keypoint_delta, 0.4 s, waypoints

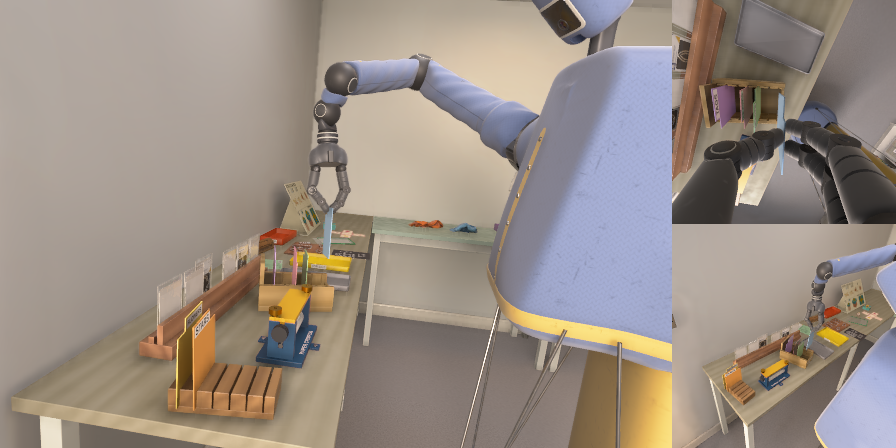R -7 138 1097, 11 99 -8, 98 -9 20, 0, tips 0 -10 176, 15 9 178, -15 9 178. Camera 428, 2 17 99, 100 -9 0

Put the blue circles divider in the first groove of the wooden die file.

R499561500501500501501500501t500511495i500492496m500491496
